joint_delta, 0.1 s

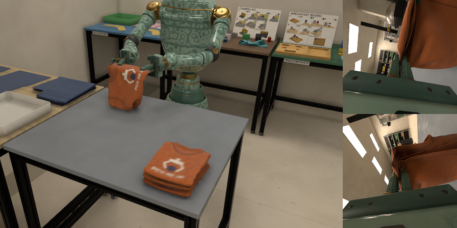R joints 64 9 -51 59 -26 -24 -9, 794 -65 197, 96 27 0, -1 1 -100, 8. L joints 64 9 -51 59 -27 -24 -8, 795 69 195, 97 -26 -1, -1 0 -100, 7. Torso joints 281. Base. Camera 2030 778 686, -81 -36 -45, -42 91 3

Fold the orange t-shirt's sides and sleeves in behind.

R472492522498446515515499 L471491525496439517519498 B500500500
